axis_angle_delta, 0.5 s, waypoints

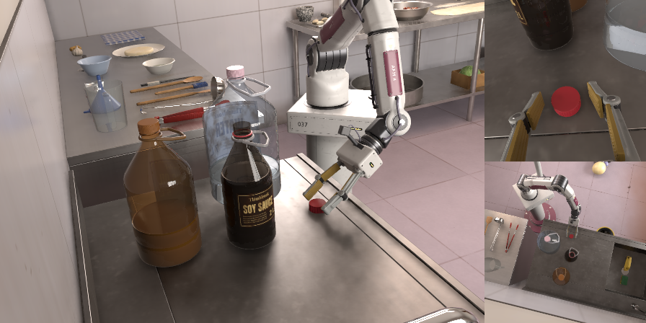R 583 137 26, 65 -52 -56, -63 -78 0, 72. Camera 1620 459 674, -80 -41 -44, -42 91 -8

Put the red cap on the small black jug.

position: 0.0 0.1 -0.1; rotation: 0.28 0.77 0.57 0.1; gripper: 3.2
